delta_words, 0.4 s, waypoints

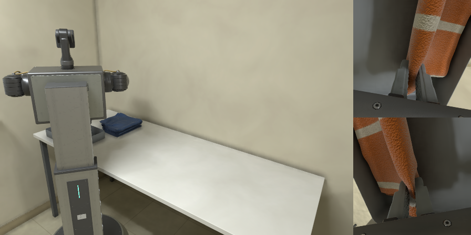R -663 785 1661, -23 94 -26, 51 34 79, 11. L -801 785 1751, -13 94 -31, -51 -34 -79, 12. Base. Camera 850, 1 36 93, 100 -4 0

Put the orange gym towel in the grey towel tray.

R right 15 down 19 away 22 tipaway 1 tipright 1 close 5 L right 14 down 18 away 23 tipaway 1 tipright 1 close 5 B500500500
